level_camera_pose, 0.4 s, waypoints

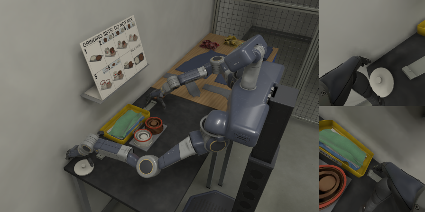R -17 1077 1343, 0 100 0, -87 0 50, 96, tips 15 -20 119, 21 111 122, 4 114 121, -12 114 118, -27 107 100. L -401 1103 911, 0 100 1, 87 0 -50, 96, tips 15 19 120, 21 -112 122, 4 -113 121, -12 -114 118, -28 -109 99. Base. Camera 1170, 0 63 78, 100 -1 0
R496769586500600500413500550096t500500500i500500500m500500500r500500500l500500500 L400776478500600501587500450096t500500500i500500500m500500500r500500500l500500500 B500500500

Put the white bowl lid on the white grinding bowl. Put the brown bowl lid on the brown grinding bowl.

R498771627500600500413500550096i500504498l499502498 Li500496498m500501500l499498498
